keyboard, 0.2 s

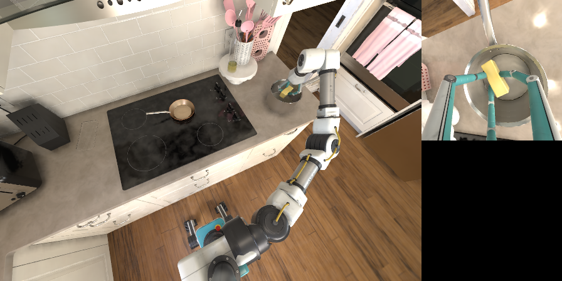R 440 726 682, 12 94 32, -29 34 -89, 32, tips 0 -21 199, 22 14 201, -19 9 199. Base. Camera 821, 0 90 43, 100 0 0

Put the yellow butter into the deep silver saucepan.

> f24 x15
